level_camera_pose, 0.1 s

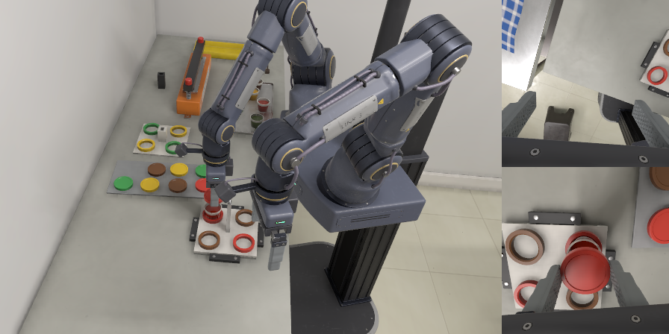R -31 863 893, 0 100 0, -8 0 100, 54. L 79 661 571, 0 100 0, -24 0 97, 110. Base. Camera 962, 5 65 76, 100 -8 0
R492716473500600500492500600054 L520665393500600500476500597110 B500500500

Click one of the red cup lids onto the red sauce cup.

R492719473500600500492500600044
